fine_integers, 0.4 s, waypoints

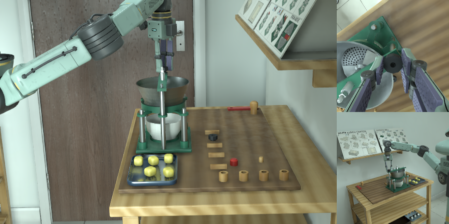R 691 251 235, 0 1 -100, 54 84 0, 27. Base. Camera 741 -1438 589, -2 96 -29, 100 1 -3
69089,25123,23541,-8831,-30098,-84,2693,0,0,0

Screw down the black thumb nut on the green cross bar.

69086,25129,23537,-20814,-23460,-75,9,-2,0,1
